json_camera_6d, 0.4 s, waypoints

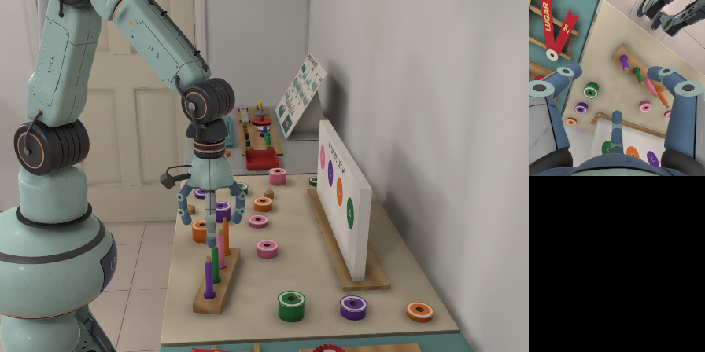R -104 95 1134, -1 92 39, -7 -39 92, 100, tips 0 -62 146, 48 28 147, -48 28 147. Base. Camera 729, 1 -92 -38
{"arm": {"position": [-0.104, 0.095, 1.134], "rotation": [-0.997, 0.018, -0.073, -0.074, -0.392, 0.917], "gripper": 0.100, "thumb": [0.000, -0.062, 0.146], "index": [0.048, 0.028, 0.147], "middle": [-0.048, 0.028, 0.147]}, "base": [0.000, 0.000, 0.000]}

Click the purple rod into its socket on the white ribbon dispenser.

{"arm": {"position": [-0.114, 0.136, 1.173], "rotation": [-0.997, 0.020, -0.076, -0.077, -0.389, 0.918], "gripper": 0.068, "thumb": [0.000, -0.048, 0.147], "index": [0.032, 0.018, 0.147], "middle": [-0.032, 0.019, 0.147]}, "base": [0.000, 0.000, 0.000]}
